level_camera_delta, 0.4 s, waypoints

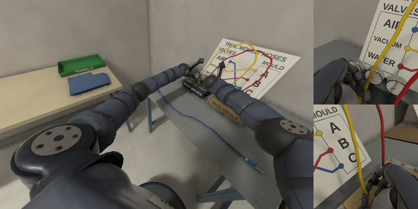R 423 410 503, 35 70 63, 88 0 -48, 3, tips 19 34 106, 18 60 108, 6 45 63, -10 43 57, -22 42 52. L 320 415 657, 71 70 -7, -18 8 -98, 0, tips 18 -37 106, 19 -52 107, 6 -45 62, -10 -43 56, -22 -42 51. Base. Camera 507, 0 72 70, 100 0 0

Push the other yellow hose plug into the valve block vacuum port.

R500520501499500501497t502526482i506476482m500499500r500501500l501499500 L501505501500500500501t503474482i505523482m500500500r500500500l500500500 B500500500
